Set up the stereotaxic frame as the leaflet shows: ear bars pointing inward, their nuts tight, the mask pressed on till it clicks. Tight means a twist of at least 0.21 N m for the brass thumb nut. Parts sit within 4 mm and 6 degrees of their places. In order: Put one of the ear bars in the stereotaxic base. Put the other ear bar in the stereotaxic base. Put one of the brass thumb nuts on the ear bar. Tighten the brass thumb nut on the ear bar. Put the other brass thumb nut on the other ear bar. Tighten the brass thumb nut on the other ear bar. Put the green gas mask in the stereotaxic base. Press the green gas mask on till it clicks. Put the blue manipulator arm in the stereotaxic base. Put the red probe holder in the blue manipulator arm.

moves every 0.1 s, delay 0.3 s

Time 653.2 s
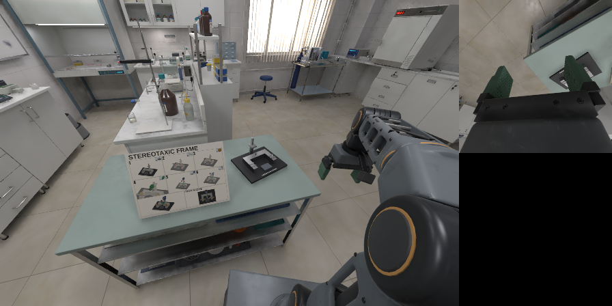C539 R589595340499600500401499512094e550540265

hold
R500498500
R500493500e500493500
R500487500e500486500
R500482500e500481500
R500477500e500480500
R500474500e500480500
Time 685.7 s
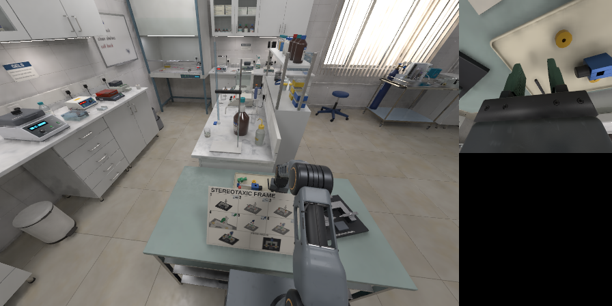C539 R565693390500600499404500527041e558585328

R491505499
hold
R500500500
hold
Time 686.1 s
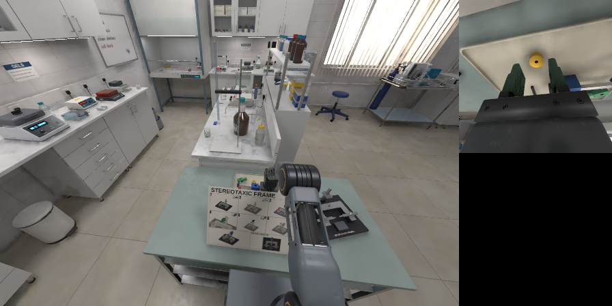C539 R553698389500600500401500512044e551587330

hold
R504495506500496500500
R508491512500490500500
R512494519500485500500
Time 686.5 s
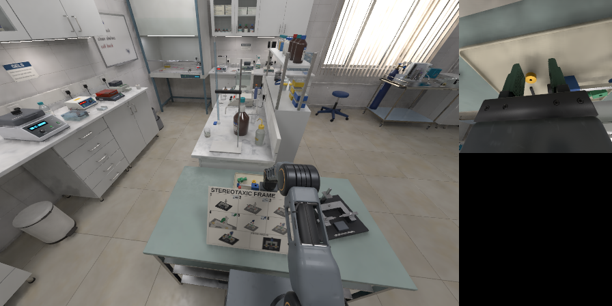C539 R553698389500600500401500512044e550587330

R514498523500482500500
R511504519500485500500
R507508512500491500500
R503506505500496499500
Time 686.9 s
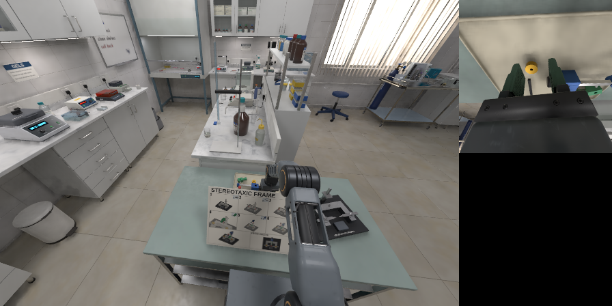C539 R557695396500600500400500494044e552589331

hold
hold
hold
R499509500
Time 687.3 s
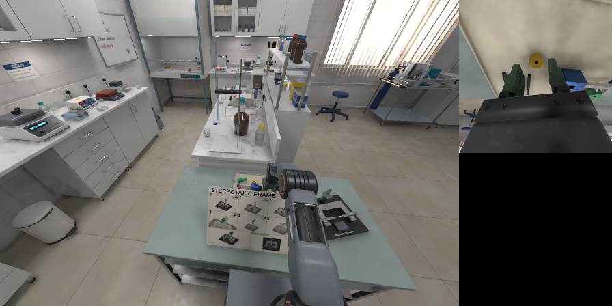C539 R560698400500600500402500482044e554596333

R499518500
R499519500
R500515501
R500508500
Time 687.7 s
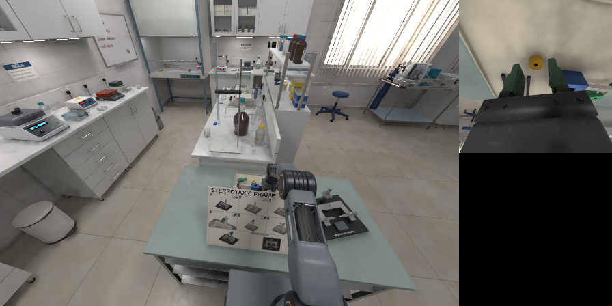C539 R559701400500600500402500482044e553597333

R500503500
hold
R500500500500500500460
R500500500500500500460
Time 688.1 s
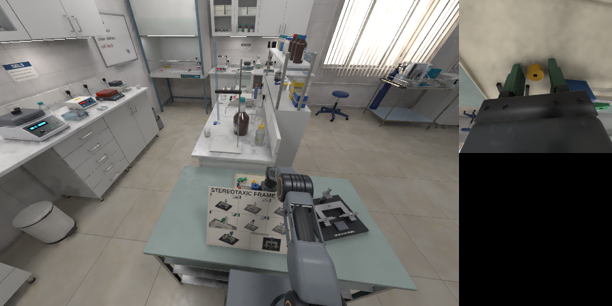C539 R559706400500600500402500482044e553602334

R500500500500500501460
hold
R500500500500500500465
hold
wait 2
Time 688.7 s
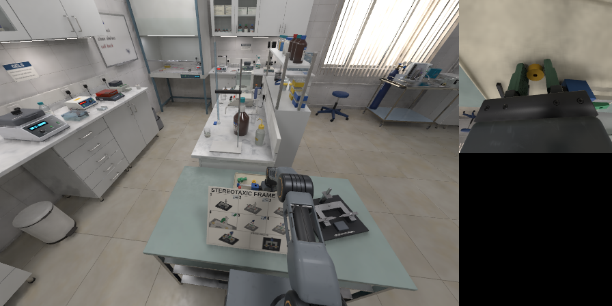C539 R559706400500600500402499482027e554603334

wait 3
R502491499500498500500
R506481496500495500500
R516478488500486500500
R528480480500475500500
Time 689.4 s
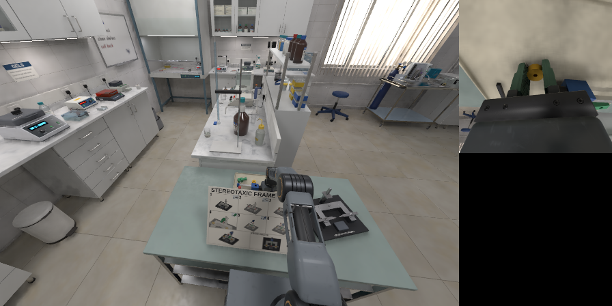C539 R559706400500600499402500482025e554603334

R538481474500466500500
R544482469499461500500
R547484466499458499500
R548486465500456499500
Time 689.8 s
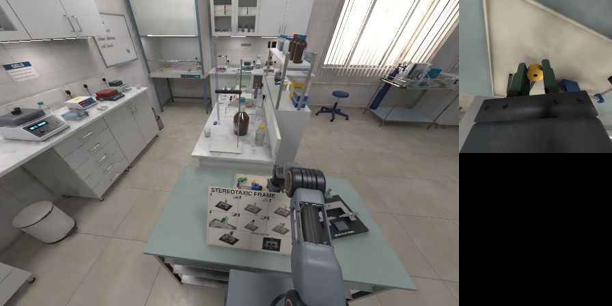C539 R569696394500600500411500454025e557592331

R548488465499456500500
R549489466499456500500
R549491466499456499500
R548492466500456499500
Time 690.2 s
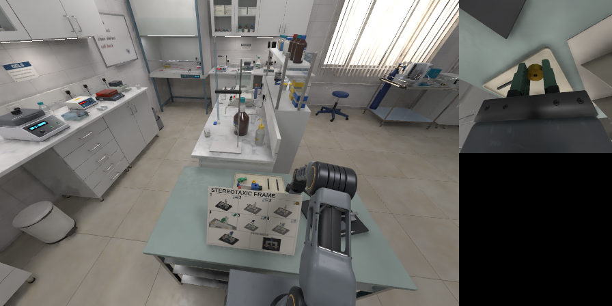C539 R590690379500600501457500410025e568580323

R543494469500460499500
R537496473499466499500
R529498479499473500500
R522501484500479500500
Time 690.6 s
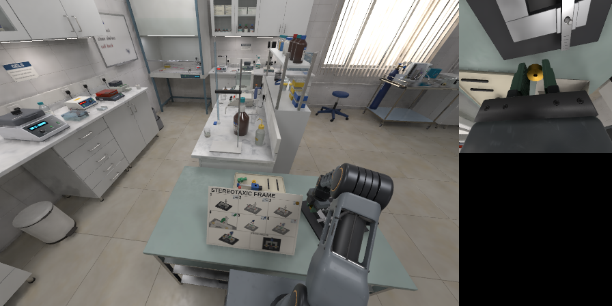C539 R611686364500600501522501403025e579575315

R514505490500487500500
R507507495500493500500
R503505499
R501501500
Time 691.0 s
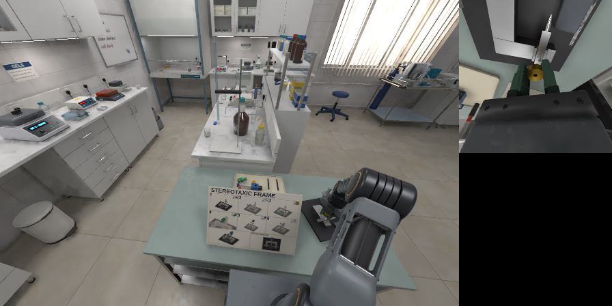C539 R623686356500600500557500418025e586574309

hold
hold
R500500500
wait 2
R500502499
R499503499
R499504499
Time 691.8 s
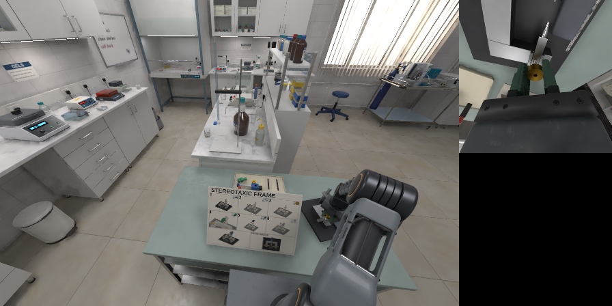C539 R624687355500600500560500420025e588576309

R500505500
R500508500
R500510500
R500507500
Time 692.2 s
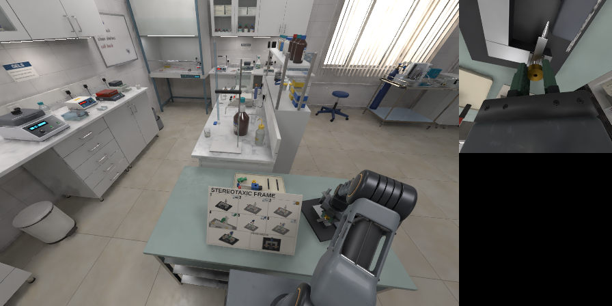C539 R624689355500600500560500420025e588576309

hold
hold
R500501500500516500500
R499501500500534500500
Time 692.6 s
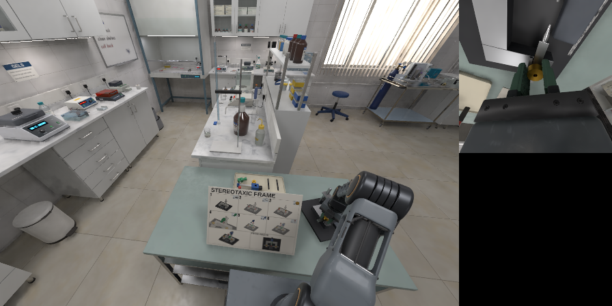C539 R624692355500600500560500420025e589578310

R499501500500546500500
R499501500500553500500
R499501500500556500500
R499501500500556500500
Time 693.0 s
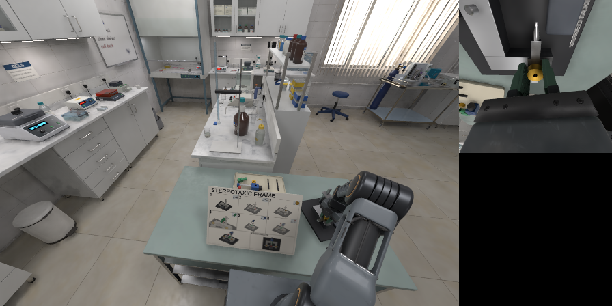C539 R624692355500600500530500404025e589578310

R499501500501556500500
R500501500501557500500
R500501500501557500500
R500501500501556500500
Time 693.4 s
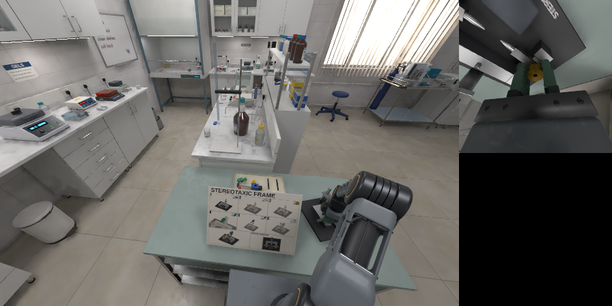C539 R624692355500600500447500415025e588578311

R500501500501556500500
R500501500501557500500
R500501500501557500500
R500501500501556500500
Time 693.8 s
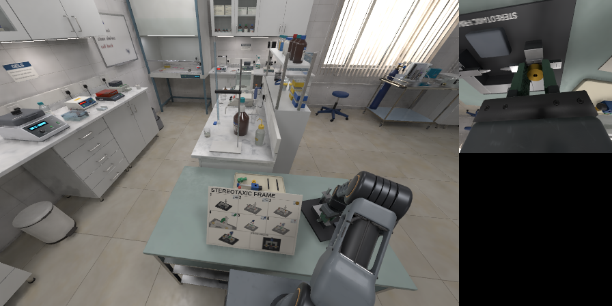C539 R624692355500600499401500486025e589579311

R500501500501556500500
R500501500501557500500
R500501500501557500500
R500501500501556500500
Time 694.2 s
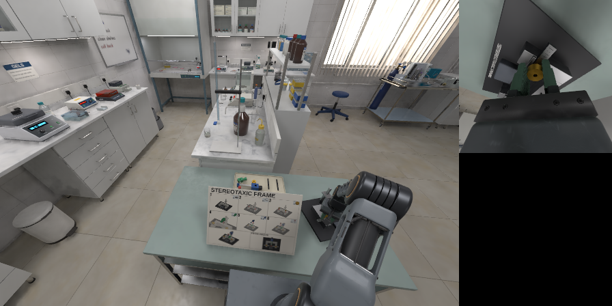C539 R624692355500600500425500566025e589579311

R500501500501556500500
R500501500501557500500
R500501500501557499500
R500500500501556499500
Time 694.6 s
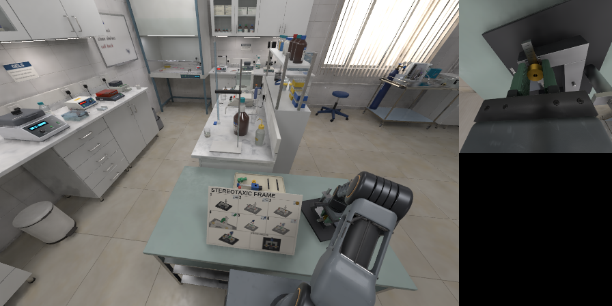C539 R625692355500600500503500600025e589579311

R500500500501556500500
R500500500501557500500
R500500500501557499500
R499500500501555499500
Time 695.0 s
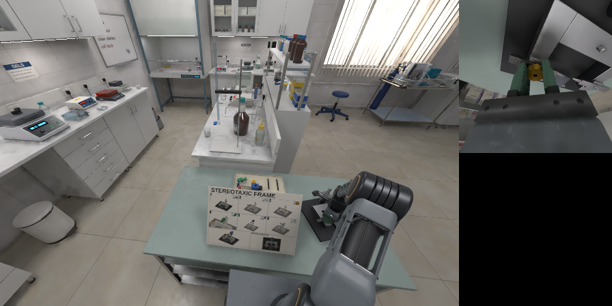C539 R624692355500600500578500562025e589579310

R499500500501548499500
R500500500501539500510
R500500500500523500500
hold
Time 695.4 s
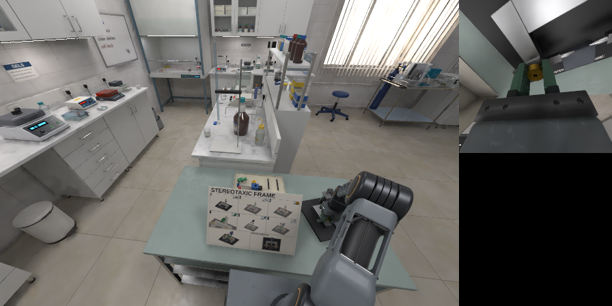C539 R624692355500600500598500482025e589579310

hold
hold
hold
hold
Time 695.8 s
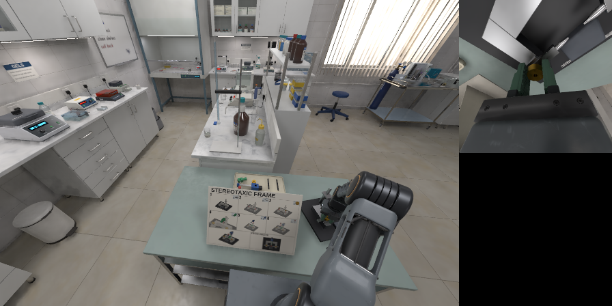C539 R624692355500600500590500455025e589579310

hold
hold
hold
hold
hold
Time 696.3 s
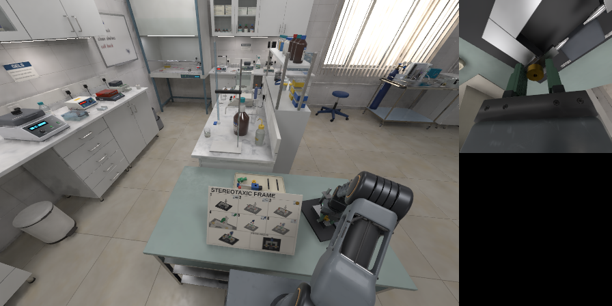C539 R624692355500600500590500456035e589579310

R500500500500483500500
R500500500500465500500
R500500500500454500500
R500500500500447500500
R501500500500443500500
R501500500500442500500
